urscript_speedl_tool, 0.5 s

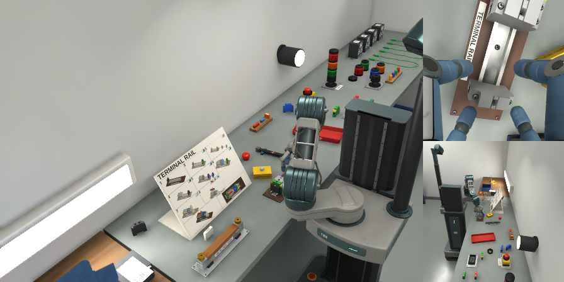R 266 1157 1440, -27 96 -6, -38 -5 93, 77, tips 0 -48 157, 48 0 157, 0 48 157, -48 0 157. Base. Camera 2015, -5 56 83, 100 9 0

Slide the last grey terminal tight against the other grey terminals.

speedl(in_tool([0.030, -0.013, -0.006, 0.43, 0.44, -0.76]), a=5)
rq_move(134)
set_thumb([0.000, 0.000, 0.000])
set_index([0.000, 0.000, 0.000])
set_middle([0.000, 0.000, 0.000])
set_ring([0.000, 0.000, 0.000])
set_base([0.000, 0.000, 0.000])
